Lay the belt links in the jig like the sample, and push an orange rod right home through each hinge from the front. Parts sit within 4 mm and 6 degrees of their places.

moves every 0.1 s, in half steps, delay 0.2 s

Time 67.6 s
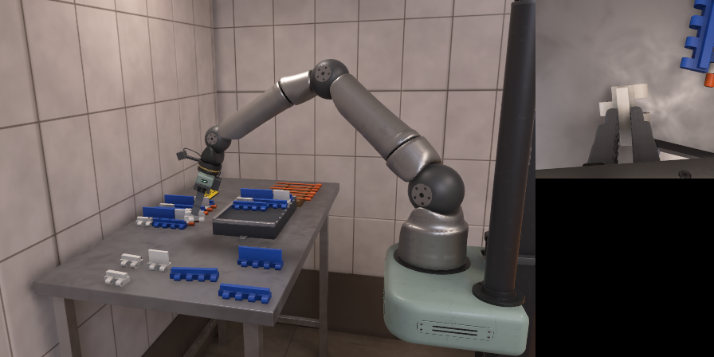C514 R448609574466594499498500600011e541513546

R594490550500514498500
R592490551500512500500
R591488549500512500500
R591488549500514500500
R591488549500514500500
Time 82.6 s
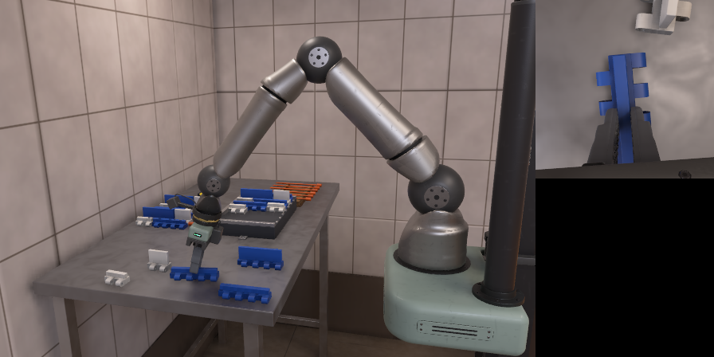C514 R454624509475597502511501599011e530501508

R525434546500502500500
R534448568500504500500
R540470583500504500500
R545486590500504500500
R548494592500506500500
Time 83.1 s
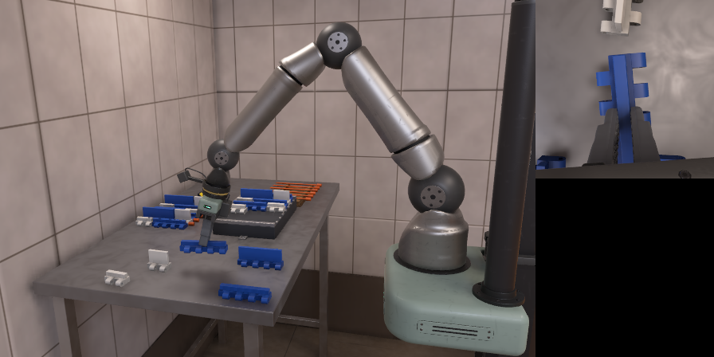C514 R460611521474597503513500599011e541494512

R546498592500506500500
R546500592500504500500
R546498592500504500500
R546498592500506500500
R546498592500506500500
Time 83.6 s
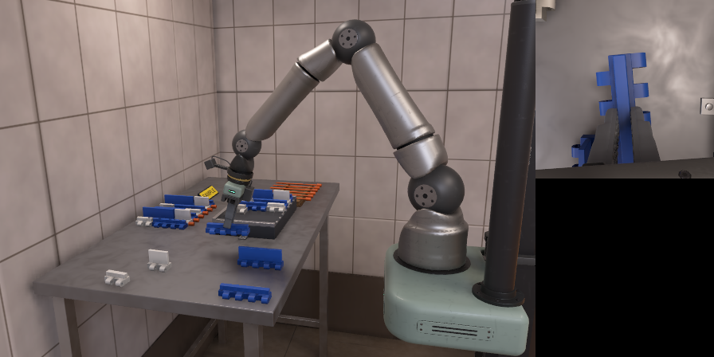C514 R473609547474597504517501598011e552492523

R545498590502504500500
R547498590502504500500
R546498592500506500500
R546498592500506500500e533514546
R545498590500504500500e531516544
